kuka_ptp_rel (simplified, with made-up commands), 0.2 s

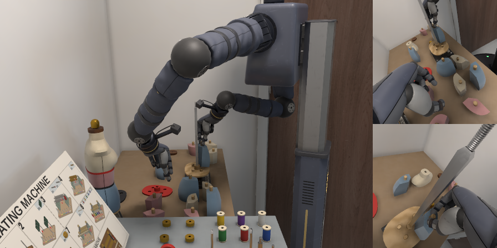R joints -8 -1 -57 111 -45 -97 90, 323 25 172, 12 17 -98, 77 -64 -2, 1, tips 15 34 124, 16 56 125, 7 45 63, -10 43 57, -22 42 51. L joints 65 82 -113 100 134 -42 -86, 301 359 173, -24 -9 -97, -34 94 0, 20, tips 15 -22 125, 15 -72 125, 6 -43 74, -10 -40 66, -22 -39 60. Torso joints 835. Base. Camera -230 1330 680, 41 -86 -29, -91 -42 -3

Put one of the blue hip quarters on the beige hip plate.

R: PTP_REL {A1 1.40, A2 0.25, A3 -0.66, A4 -1.67, A5 1.19, A6 0.03, A7 1.57}
R: GRIP(0.0)
L: PTP_REL {A1 -0.06, A2 -0.10, A3 -0.01, A4 -0.13, A5 0.11, A6 0.01, A7 -0.11}
L: GRIP(20.1)
